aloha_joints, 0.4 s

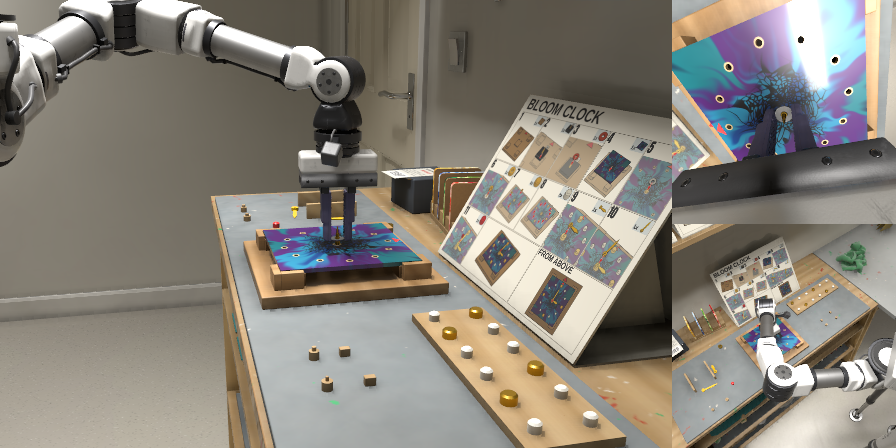R joints -42 109 101 109 75 74 -118, 705 -93 895, 0 0 -100, -82 57 0, 20. Torso joints 614. Base. Camera 42 -823 1182, 65 71 -27, 74 -67 0
[-0.730, 1.909, 1.759, 1.902, 1.300, 1.295, -2.065, 0.18, 0.614, 0.000, 0.000, 0.000]

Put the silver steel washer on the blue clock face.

[-0.726, 1.901, 1.771, 1.902, 1.312, 1.286, -2.069, 0.10, 0.614, 0.000, 0.000, 0.000]
